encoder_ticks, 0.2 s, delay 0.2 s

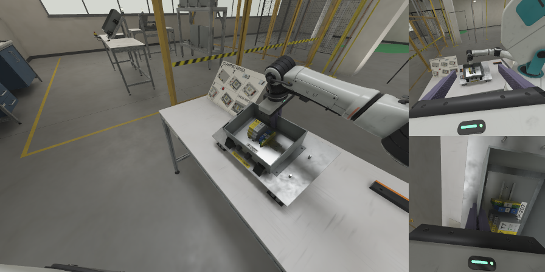R joints 90 19 -84 60 -118 94 -3, 659 -220 184, 28 -32 -91, -61 67 -42, 3. L joints 34 84 57 125 -39 84 22, 205 222 583, 58 -76 -29, -79 -62 3, 128. Torso joints 391. Base. Camera 152 12 546, 72 11 -68, 15 -99 0
3068,2260,1088,2735,704,3120,2015,3,2437,3004,2694,3471,1609,3006,2299,128,391,0,0,2048

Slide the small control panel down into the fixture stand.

3069,2241,1095,2693,719,3115,1993,0,2436,3002,2693,3470,1607,3007,2297,128,391,0,0,2048
